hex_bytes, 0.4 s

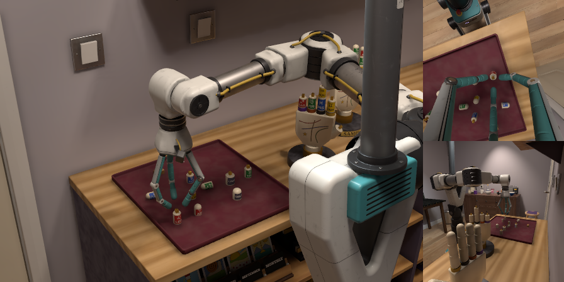R -89 803 1127, 0 100 0, -96 0 27, 30, tips 0 -22 199, 18 11 199, -18 11 199. Base. Camera 873, 0 49 87, 100 1 0

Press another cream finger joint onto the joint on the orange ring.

7FF7F6964800800800D26800800800800800800800800800800800800
